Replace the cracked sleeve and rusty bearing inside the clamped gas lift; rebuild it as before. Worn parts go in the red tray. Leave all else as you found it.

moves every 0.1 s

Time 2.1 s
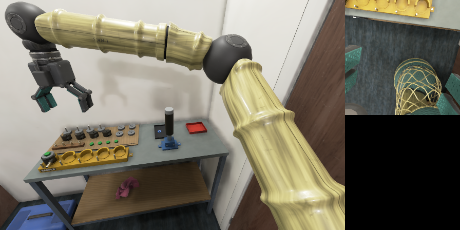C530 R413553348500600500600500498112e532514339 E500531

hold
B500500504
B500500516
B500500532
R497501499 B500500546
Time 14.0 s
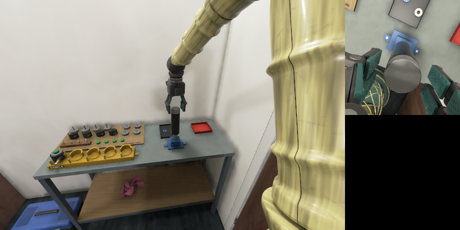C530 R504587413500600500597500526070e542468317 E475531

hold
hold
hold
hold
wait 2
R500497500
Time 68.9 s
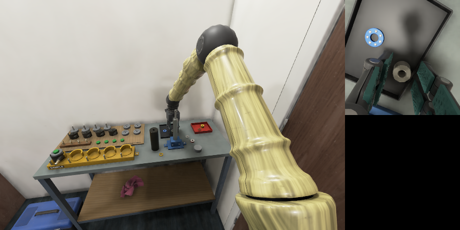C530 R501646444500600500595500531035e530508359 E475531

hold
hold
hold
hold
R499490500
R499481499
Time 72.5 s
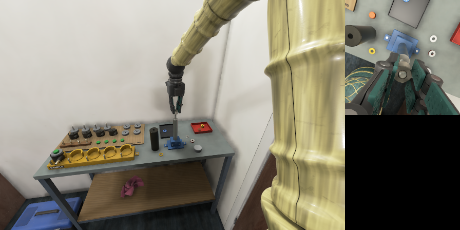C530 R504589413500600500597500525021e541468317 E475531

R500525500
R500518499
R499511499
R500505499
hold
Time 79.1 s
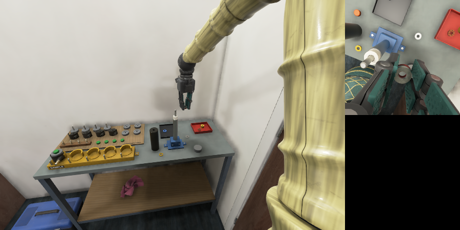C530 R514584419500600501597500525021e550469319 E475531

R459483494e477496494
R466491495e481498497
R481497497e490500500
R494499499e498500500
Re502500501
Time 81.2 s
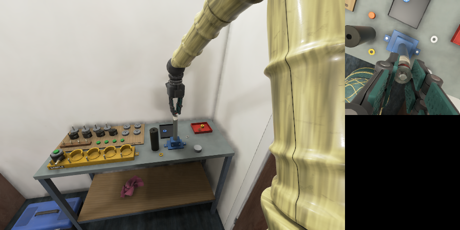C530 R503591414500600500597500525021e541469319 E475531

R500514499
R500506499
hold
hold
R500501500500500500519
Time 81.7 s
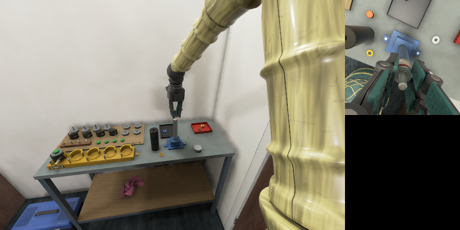C530 R504595414500600500597500525021e541470320 E475531

hold
hold
hold
R499493499
R499484500
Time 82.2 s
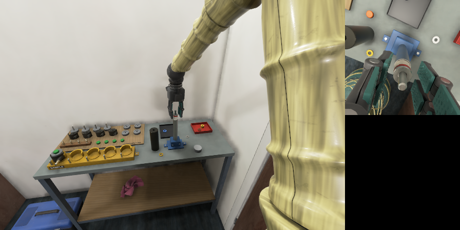C530 R504594413500600500597500525040e541470320 E475531

R500476500
R500473499
R500475502499500500504
R500479509
R499490520500501500500
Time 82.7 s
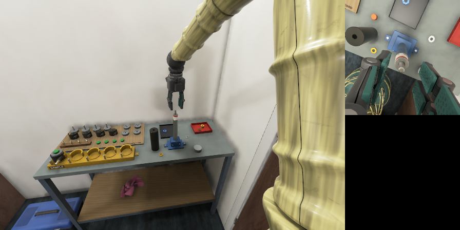C530 R504581415500600500597500525044e542467316 E475531

R498505533500502500500
R496520540500502500500
R493531539500503500500
R490538532501503500500
R487543524501503500500
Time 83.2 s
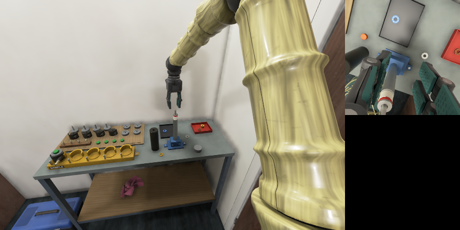C530 R502590432500600499598500521044e536479333 E475531

R485546518501503500500
R485549515501504500500
R485549513501504500500
R485549512501503501500
R485549512501503501500
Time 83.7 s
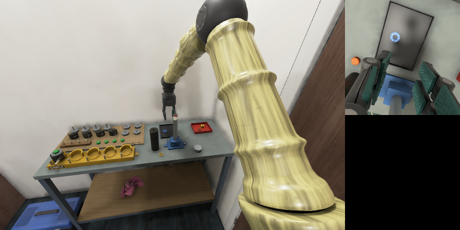C530 R493619443500600500599500515044e526495348 E475531

R485549512500503500500
R485545511500502500500
R487537509501502500500
R492524506
R497510502
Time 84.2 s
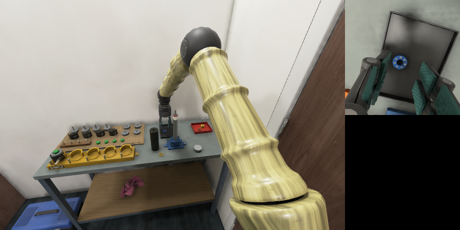C530 R487640448500600499599500511044e518510358 E475531

hold
R500499499
hold
R499500500500500500493
hold
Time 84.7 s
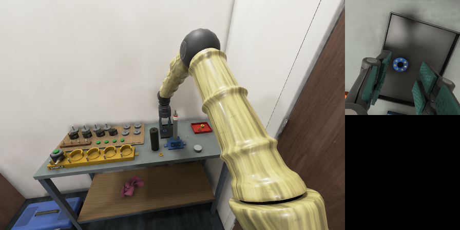C530 R486641449500600500599500511043e518510358 E475531

hold
hold
R500503499
R499509499
R498513499
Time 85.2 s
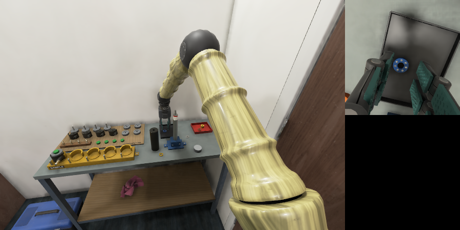C530 R486642449500600500599500511037e518511359 E475531

R499512500
R500511500
R500510499
R499507499
hold
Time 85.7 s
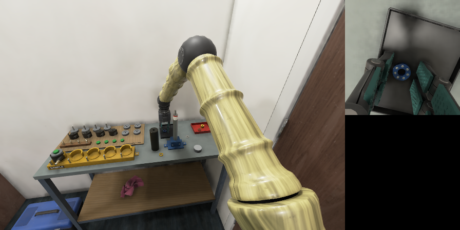C530 R486649448500600500599500511037e517515360 E475531

R500500500
hold
hold
hold
R500499499500500500476
hold
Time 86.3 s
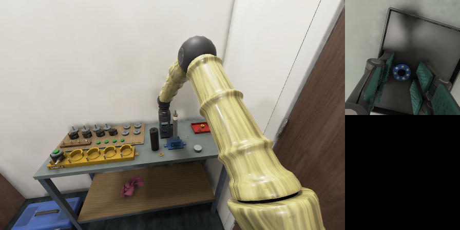C530 R486649448500600500599500511032e517515360 E475531

hold
hold
hold
hold
R500491500
R500481500500500500490
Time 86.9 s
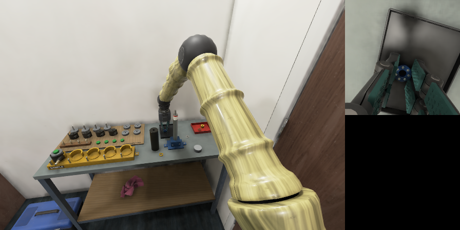C530 R486646448500600500599500511021e517514360 E475531

R501471497500499500500e509483491
R502464494
R506456489500498500500
R508450484500497500500
R509447482500497500500
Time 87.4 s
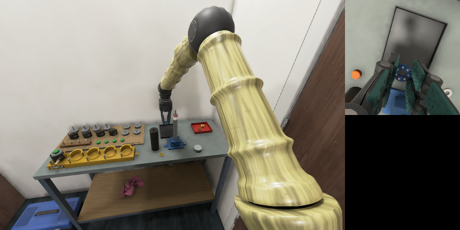C530 R489623443500600501599500515021e523499351 E475531

R509448482499496500500
R509449483499496500500
R509449482499496499500
R510448480499496499500
R511450478499496500500
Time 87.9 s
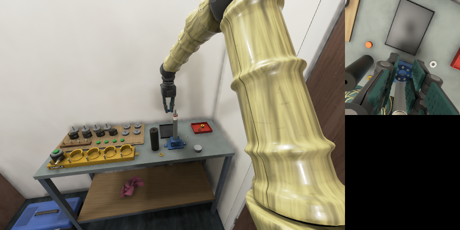C530 R494595433500600500598500522021e531482335 E475531

R515455473500497500500
R518462468500497499500
R517472467
R514483472499499500500
R508494485
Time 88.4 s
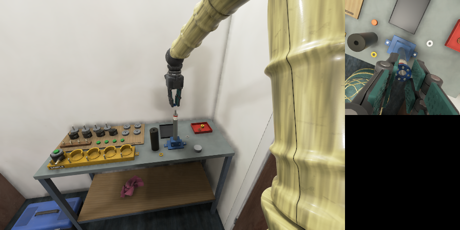C530 R502579417500600501597500526021e541468317 E475531

R503499496
hold
hold
R501506493
R502513489
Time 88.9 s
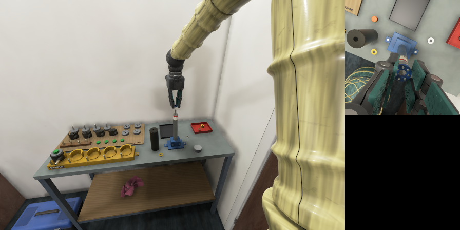C530 R503582415500600500597500525021e541467316 E475531

R502512491
R501508496
R500506499
R499506500
hold
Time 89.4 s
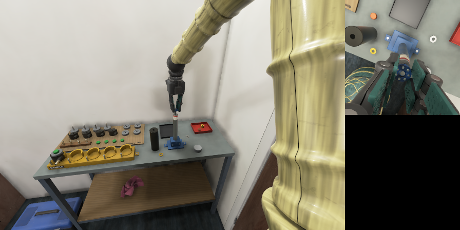C530 R503586414500600500597500525021e541468316 E475531

R500501499
hold
hold
R499508500
R499515500
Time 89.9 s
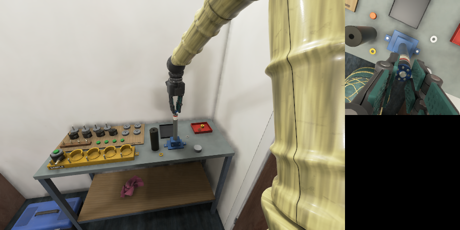C530 R503588414500600500597500525021e541468317 E475531

R500515499
R500510499e503503505
hold
hold
R499501500500499500519
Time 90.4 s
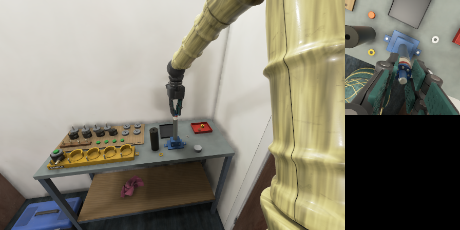C530 R503592413500600500597500526021e541469319 E475531

hold
hold
hold
R500496499
R500483499
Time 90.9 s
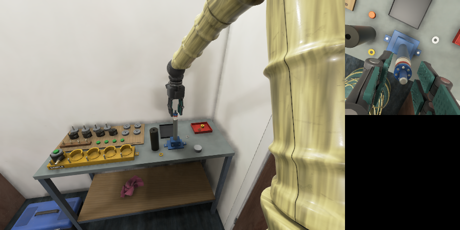C530 R503591413500600500597500526040e542469319 E475531

R500470500500500500504
R501469505
R503477512
R508494524
R512509534
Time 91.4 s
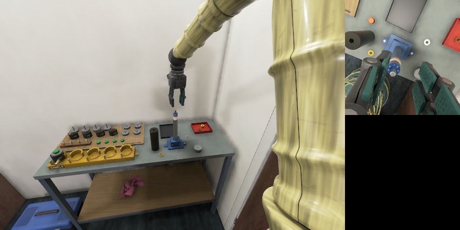C530 R506580421500600500597500526044e544469318 E475531

R515525532
R516538524
R515545514
R515549507
R514551504
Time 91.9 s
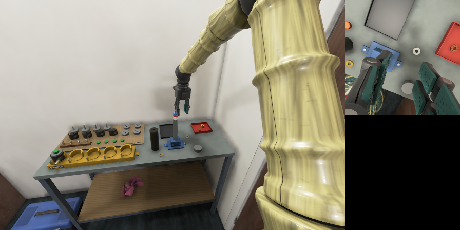C530 R514600430500600500596500526044e545479333 E475531

R514550504
R514549503
R514550503e505522523
R514549503e505523523
R514548503e503524523
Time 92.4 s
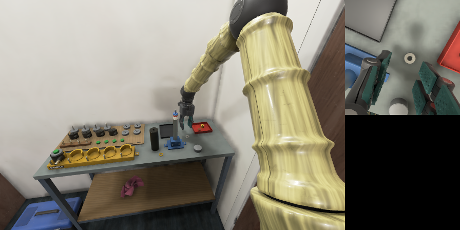C530 R522630433500600500596500526044e547491346 E475531

R512541503e502521519
R509532502e502518515
R504517501e501510508
R501505500e500503503
Re499499500
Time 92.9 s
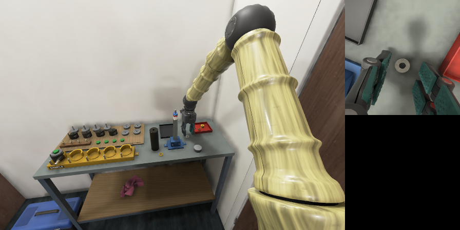C530 R526642433500600500596500526044e548498352 E475531

hold
R500501500500501500496
R500509500
R499517499
R499518499
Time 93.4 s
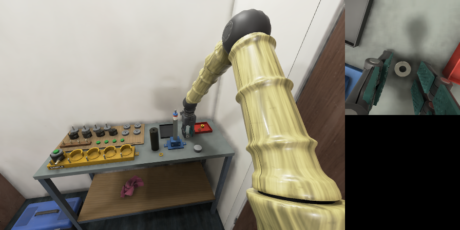C530 R526646433500600500597500525040e547500354 E475531

R500514500
R500506500
hold
R500501499500500500473
hold
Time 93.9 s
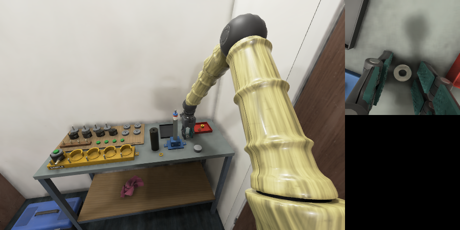C530 R526650434500600500597500526037e546502356 E475531

hold
hold
R499501500
hold
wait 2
R499489500
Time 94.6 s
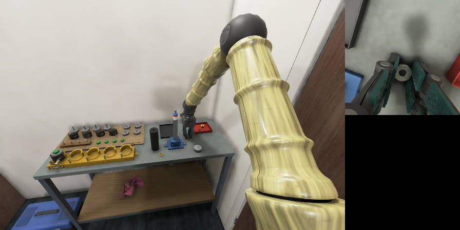C530 R526649433500600500597500525021e546502356 E475531

R498475499
R496461497
R494454495
R492449494
R492448493e503474475
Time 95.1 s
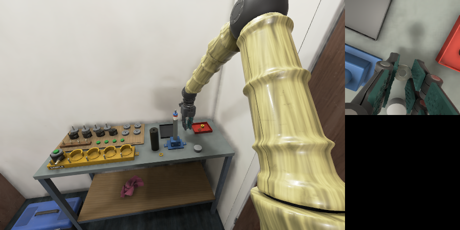C530 R523626431500600500597500525021e547490345 E475531

R492448493e504476475
R492448494e502478475
R491448494e501479475
R490448493e501480476
R489449492
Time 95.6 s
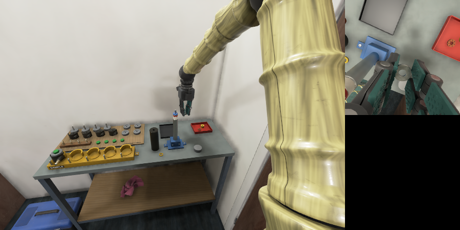C530 R519600428500600500597500526021e549478331 E475531

R487451491
R479458485
R472467479
R470481478
R473492481
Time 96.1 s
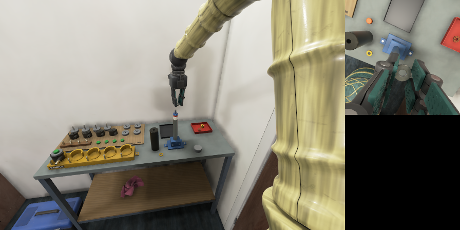C530 R505580419500600500597500525021e544469318 E475531

R485499489
R495500496
hold
hold
R501506495
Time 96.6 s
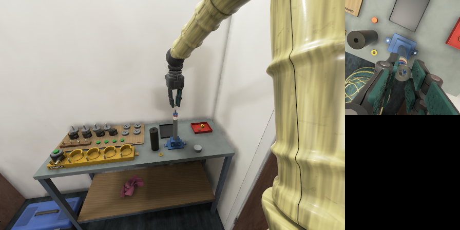C530 R502580417500600500597500525021e541468316 E475531

R503512490
R503512491
R501508495
R500507499
R499506500
